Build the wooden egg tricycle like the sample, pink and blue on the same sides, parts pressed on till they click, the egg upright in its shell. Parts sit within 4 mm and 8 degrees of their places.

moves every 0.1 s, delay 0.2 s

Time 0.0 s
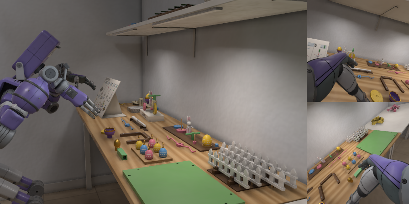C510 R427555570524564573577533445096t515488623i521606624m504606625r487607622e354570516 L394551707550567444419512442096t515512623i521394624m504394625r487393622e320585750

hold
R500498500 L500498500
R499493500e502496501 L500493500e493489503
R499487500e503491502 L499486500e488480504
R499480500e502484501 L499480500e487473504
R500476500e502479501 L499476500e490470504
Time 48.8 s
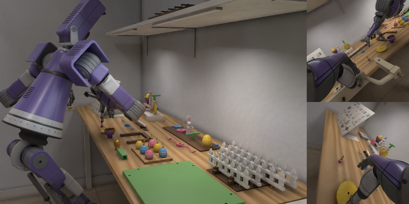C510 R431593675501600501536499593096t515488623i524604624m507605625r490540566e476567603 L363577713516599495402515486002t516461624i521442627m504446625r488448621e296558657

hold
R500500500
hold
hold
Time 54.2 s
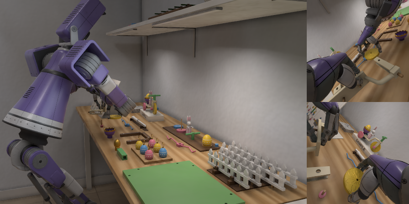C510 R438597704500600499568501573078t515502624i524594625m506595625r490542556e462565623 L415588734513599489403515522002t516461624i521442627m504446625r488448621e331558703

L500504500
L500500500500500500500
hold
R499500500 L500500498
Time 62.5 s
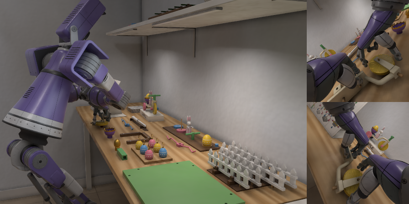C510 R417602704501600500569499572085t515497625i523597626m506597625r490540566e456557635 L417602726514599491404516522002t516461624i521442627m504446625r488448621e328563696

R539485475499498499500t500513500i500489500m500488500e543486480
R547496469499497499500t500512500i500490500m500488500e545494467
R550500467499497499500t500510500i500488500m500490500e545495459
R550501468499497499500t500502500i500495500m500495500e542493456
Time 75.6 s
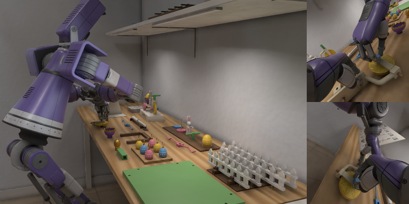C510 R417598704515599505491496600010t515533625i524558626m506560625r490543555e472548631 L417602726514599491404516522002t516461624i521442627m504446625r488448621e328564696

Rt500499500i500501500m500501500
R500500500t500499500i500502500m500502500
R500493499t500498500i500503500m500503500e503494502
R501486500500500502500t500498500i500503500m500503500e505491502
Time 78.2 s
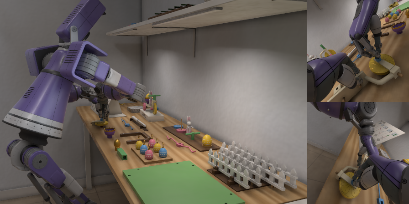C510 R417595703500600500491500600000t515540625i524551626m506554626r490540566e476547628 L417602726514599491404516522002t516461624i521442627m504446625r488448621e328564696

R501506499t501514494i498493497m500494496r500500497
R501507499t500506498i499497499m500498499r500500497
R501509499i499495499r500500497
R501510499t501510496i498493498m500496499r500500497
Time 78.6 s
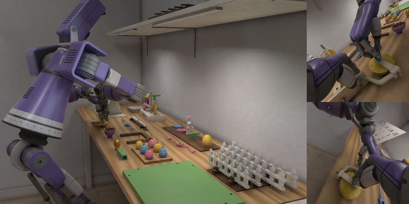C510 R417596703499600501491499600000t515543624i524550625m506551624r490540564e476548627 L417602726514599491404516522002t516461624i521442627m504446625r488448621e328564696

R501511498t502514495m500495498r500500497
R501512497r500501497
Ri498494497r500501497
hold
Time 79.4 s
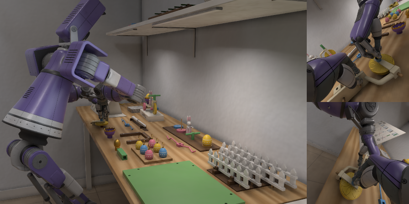C510 R417597703499600502491498600000t515542624i524548625m506549624r490542557e476549627 L417602726514599491404516522002t516461624i521442627m504446625r488448621e328564696

R502513497
R501514497
R501514497
hold
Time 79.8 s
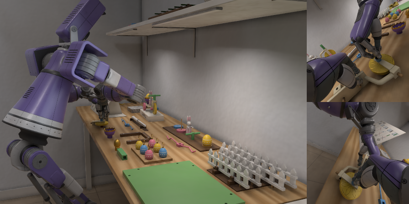C510 R417597703499600502491498600000t515542624i524547625m506549624r490543555e476549627 L417602726514599491404516522002t516461624i521442627m504446625r488448621e328564696

hold
R501504498t502512495i498497499m499498499r500500501
R501495499t501501498i501507502m500506501r500499505e502492503
R501493500t501488500i501515501m500515501r500498508e502492503
Rt501483501i502518501m500517502r500500507
Ri500516500m500512501r500499505
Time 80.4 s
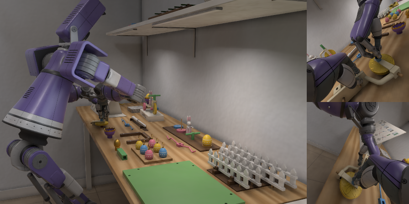C510 R417596703500600500491500600000t514542624i524549625m506551624r490542557e476548627 L417602726514599491404516522002t516461624i521442627m504446625r488448621e328564696

R500500500500499500500i499508499r500499503
hold
hold
R500505500
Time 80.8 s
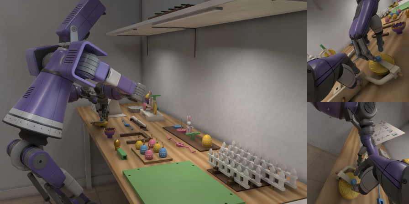C510 R417595703500600500491500600026t515526625i524568626m506567625r490541565e476547628 L417602726514599491404516522002t516461624i521442627m504446625r488448621e328563696

R500509500
R500512500
R500510501
R500507500
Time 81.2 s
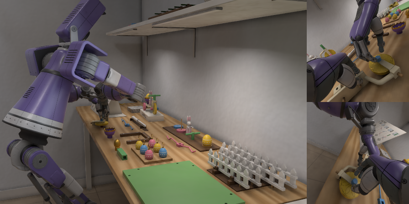C510 R417597703500600500491500600027t516526625i524567625m506568625r490540566e476547627 L417602726514599491404516522002t516461624i521442627m504446625r488448621e328563696

hold
hold
hold
Rt499507500i500495500m500495500
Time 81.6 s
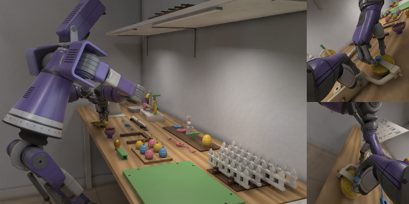C510 R417600703500600500490500600027t516526625i524567625m506568625r490540566e475549627 L417602726514599491404516522002t516461624i521442627m504446625r488448621e328563696

hold
Rt500506500i500495500m500495500
Rt500506500i500495500m500495500
Rt500505500i500495500m500495500
Ri500495500m500499500
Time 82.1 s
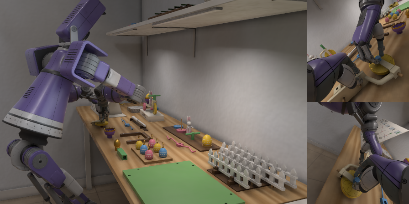C510 R417599703500600500490500600015t515532625i524562625m506562625r490540566e475549627 L417602726514599491404516522002t516461624i521442627m504446625r488448621e328563696

Rt500505498i500499499m500498498
Rt501509497i499497499m500496498r500500498
Rt501510497m500495498r500500497
Rt501507498i499497499
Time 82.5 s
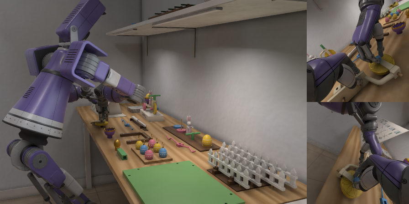C510 R417599703500600500491500600011t515535625i524560626m506561625r490540565e475549627 L417602726514599491404516522002t516461624i521442627m504446625r488448621e328563696

Ri499496498r500500497
Rr500500497
Rt501508498
Rr500501497
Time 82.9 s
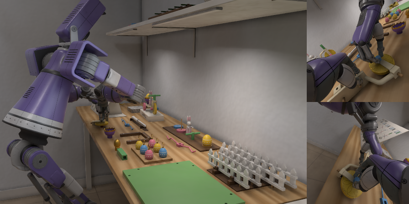C510 R417600703500600500491500600011t515535625i524560625m506561625r490540562e475549627 L417602726514599491404516522002t516461624i521442627m504446625r488448621e328563696

R500499500
R500498501t500508497r500501498
R500497501r500501498
R500496500
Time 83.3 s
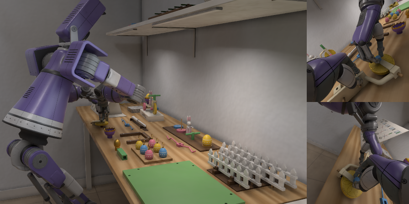C510 R417599703500600500491500600011t515535625i524560625m506561625r490541558e475549627 L417602726514599491404516522002t516461624i521442627m504446625r488448621e328563696

Rt501510497r500501498
R500498500i499495499m500495498
hold
Rm499494497
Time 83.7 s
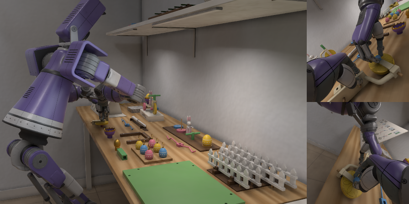C510 R418599703500600500491500600011t515535624i524561625m506561626r490543556e476549627 L417602726514599491404516522002t516461624i521442627m504446625r488448621e328563696

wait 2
R500501500
R500503500
R500503500
hold
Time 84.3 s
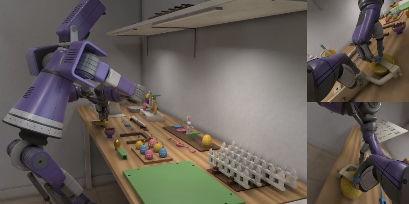C510 R417599703500600500490500600011t515535624i523560625m506561625r490543556e476549627 L417602726514599491404516522002t516460624i521442627m504445625r488448621e328563696

hold
Rt500507498i500496499m500496499
Rt500502500i500499500m500499500
Rt500499500i500501500m500501500
Rt500499500i499502500
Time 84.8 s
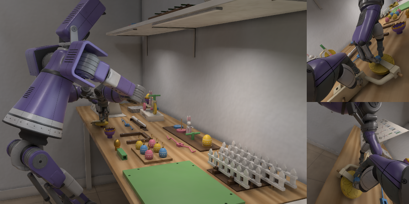C510 R417599703500600500490500600011t515535624i524560625m506561625r490543556e475549627 L417602726514599491404516522002t516461624i521442627m504445625r488448621e328563696

Rt500499500i500502500m500502500
Rt500498500i500503500m500503500
Rt500494500i500505500m500506500r500499502
Rt500493500i500505500r500499505
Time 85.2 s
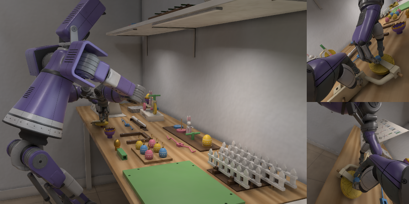C510 R417599703500600500491500600014t515533625i523562626m506562625r490543556e475549627 L417602726514599491404516522002t516461624i521442627m504445625r488448621e328563696

Rr500499505
Rr500499506
Rm501500500r500499505
Rr500499504
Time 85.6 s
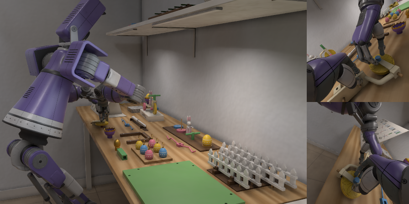C510 R417599703500600500491500600026t515526625i524567626m506568625r490542560e475549627 L417602726514599491404516522002t516461624i521442627m504445625r488448621e328563696

hold
Rr500500501
Rr500500501
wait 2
R500491500
R500481500
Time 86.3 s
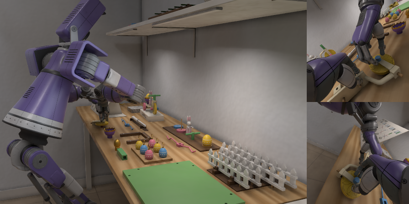C510 R418599703500600500491500600027t515526625i524568626m507568625r490540566e475549627 L417602726514599491404516522002t516461624i521442627m504445625r488448621e328563696

R500477500
R500480500
R500488500
hold
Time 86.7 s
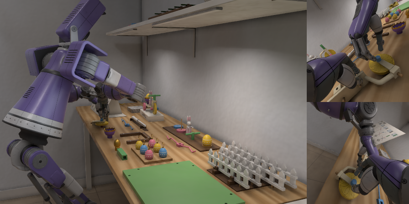C510 R417594703500600500491500600027t515526625i524568626m507568625r490540566e476547628 L417602726514599491404516522002t516461624i521442627m504445625r488448621e328563696

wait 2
R500500501t500499500i500502500m500499500
Rt500491501i499511502m499491494
Rt500478502i496525502m498481478
Rt500468499i494531498m499477460
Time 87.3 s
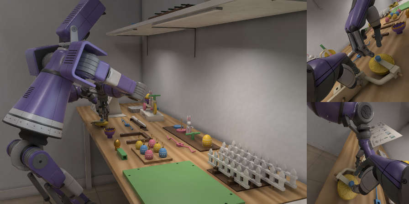C510 R418591703500600500491500600028t515526625i524568626m507568625r490540566e477545628 L417602726514599491404516522002t516461624i521442627m504445625r488448621e328563696

Rt500472497i494525496m502487460
Ri495512496m501496474
hold
Rm500500496
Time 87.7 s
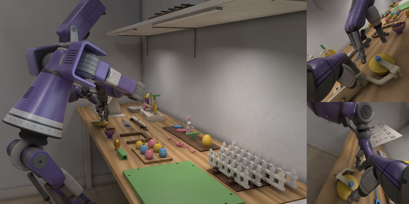C510 R418590703500600500491500600061t515495625i518598626m506543586r490540566e477545628 L417602726514599491404516522002t516461624i521442627m504445625r488448621e328563696

hold
hold
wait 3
R510499497500500499500t500506501i500498500e508494496
R521498493500499498500t500511501i500492500
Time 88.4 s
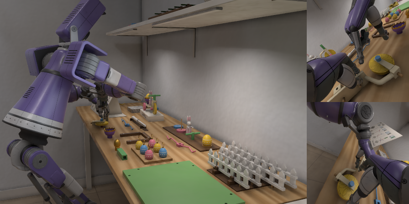C510 R417590703500600500491500600070t515488623i515602625m506544574r490540566e477545628 L417602726514599491404516522002t516461624i521442627m504445625r488448621e328563696

R535496489501498496500t500515501i500490500
R543496486501497495500t500512500i500492499 L500499500
R549496484501497495500t500511500i500491500 L500489500
R553496483501497495500t500512500i500488500 L499477500
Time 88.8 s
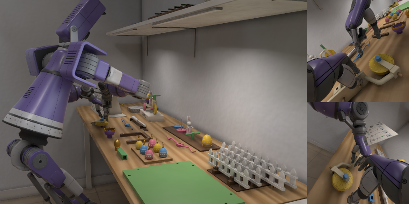C510 R430589699505600502488499599049t515503625i515591625m506544574r490540566e485542621 L417602726514599491404516522002t516461624i521442627m504445625r488448621e328563696

R554495483501497494500t500512500i500488500e527482464 L494462499500498500500
R554495482501496494500t500511500i500489500 L485457496500497500500
R553495483501496494500t500509500i500488500 L468465491499493500500
R554495482501497494500t500508500i500489500 L453477487499491500500e450481478
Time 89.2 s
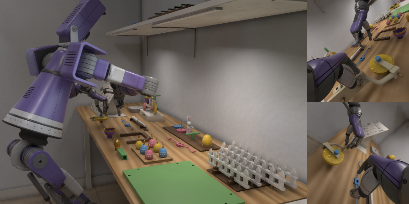C510 R449587693511599503484498599031t515516625i515578625m506544574r490540566e493538610 L415591726514599491403516520002t516461624i521442627m504445625r488448621e326561698

R552495483501497495500t500507500i500494500 L445486484500489500500e448486464
R554495482501497495500t500503500i499497500 L442489484500489500500e454494454
R554496482501497494500i500497499 L443491485500489500500
R553496483501497494500t501505498i501493498m500500499r500500499 L444491486500489501500
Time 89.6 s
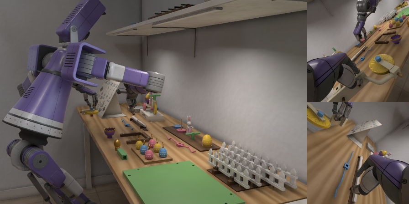C510 R471585686519598506479498598015t515525625i515567626m506544574r490540566e500531595 L396582721516599494402516507002t516461624i521442627m504445625r488448621e309553690

R553495483501497494500t500502500i500499500m500500501r500499500e505484471 L445491486499489501500
R554495483501496494500i499502501m500500501r500500501 L449493487499489501500
R553495483501496494500i499503501r500500501 L460495490499492501500
R555496483501497494500 L471496493500494501500
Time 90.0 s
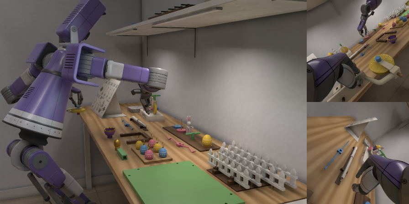C510 R494583679527596509474498597011t515528624i516564625m506543574r490540566e503525581 L374578715517599496402516492002t516461624i521442627m504445625r488448621e296555668

R553496483501497494500 L485498496
R552496483501497495500
R550496484501497495500
R546496486501497495500
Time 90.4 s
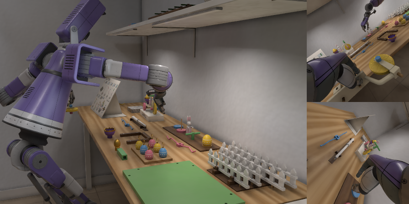C510 R516581672534593511470499595013t515527625i515566626m506544575r490540567e504521573 L364577712516599498402516485002t516461624i521442627m504445625r488448621e293555655

R536497488501497495500e500497496
R526498491
R512499496500499498500
R504500499
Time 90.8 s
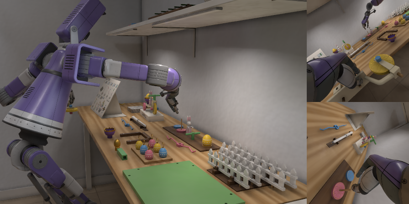C510 R533580666539591514466500594013t515527625i515566626m506544575r490540567e503520569 L364577712516599498402515485002t516461624i521442627m504445625r488448621e293555655

hold
hold
R503509501
R506520502
R509530503
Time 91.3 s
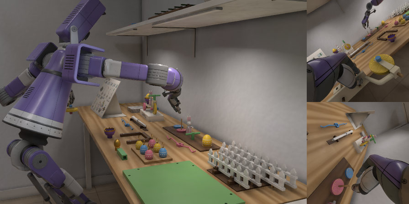C510 R535580666540591514465500594013t515527625i515566626m506544575r490540567e503520569 L364577713516599498402515485002t516461624i521442627m504445625r488448621e293555655

R511533504
R510529504
R508522503
R505511502
